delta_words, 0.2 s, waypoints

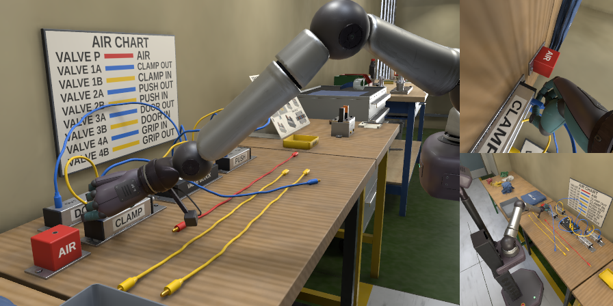R -279 309 784, -67 41 62, -64 11 -76, 1, tips 18 35 105, 18 58 108, 7 45 62, -10 43 56, -22 42 51. Base. Camera 366, 0 24 97, 100 2 0

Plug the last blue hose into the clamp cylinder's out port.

R right 1 up 4 tipaway 0 close 1t503524484i506476482m500500500r500500500l500500500 B500500500
